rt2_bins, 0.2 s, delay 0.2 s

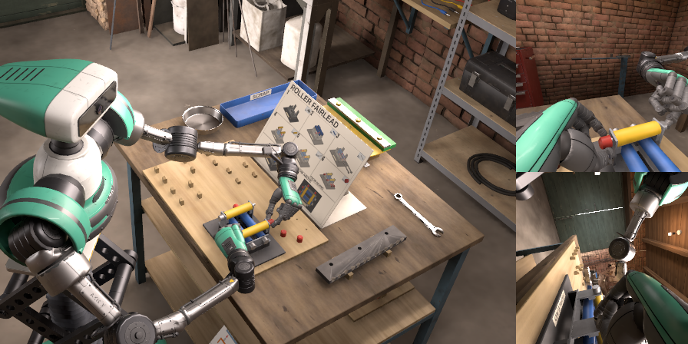R 418 118 100, 18 77 -61, -73 52 44, 0, tips 21 44 80, 17 47 124, 6 44 75, -10 40 66, -23 39 59. L 522 207 100, -42 -55 -72, -60 77 -24, 9, tips 15 -30 124, 16 -63 126, 7 -45 63, -10 -43 56, -22 -42 51. Base. Camera 497 -1088 1417, -2 75 -66, 99 9 8

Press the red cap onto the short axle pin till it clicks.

0 128 128 128 128 128 128 254 128 128 128 127 129 129 128 128 128 128 128 128 128 128 128 131 137 128 128 128 128 219 128 128 128 128 128 128 127 127 131 128 129 131 129 129 130 128 128 128
